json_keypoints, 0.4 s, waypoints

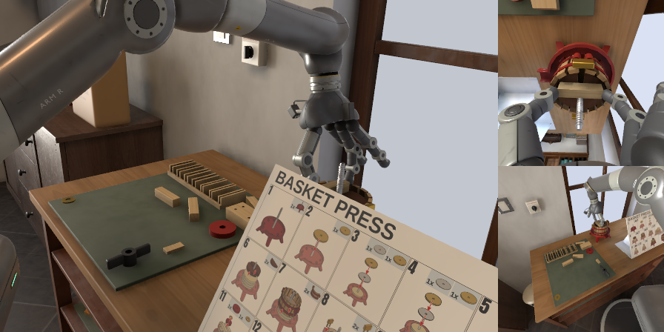R 726 233 962, 8 -22 -97, 94 35 -1, 78, tips 0 -53 176, 30 126 155, 0 49 179, -30 126 155. Base. Camera 345 -508 1316, 25 89 -38, 97 -26 3
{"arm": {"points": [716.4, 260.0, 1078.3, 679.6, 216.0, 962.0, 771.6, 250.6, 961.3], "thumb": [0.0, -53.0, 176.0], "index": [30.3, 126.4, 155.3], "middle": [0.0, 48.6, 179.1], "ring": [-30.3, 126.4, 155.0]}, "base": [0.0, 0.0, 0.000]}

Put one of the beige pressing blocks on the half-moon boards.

{"arm": {"points": [716.5, 260.2, 1076.7, 679.1, 215.9, 960.8, 770.5, 250.4, 959.3], "thumb": [0.0, -54.0, 176.0], "index": [30.3, 126.4, 155.2], "middle": [0.0, 49.5, 179.1], "ring": [-30.3, 127.0, 155.5]}}
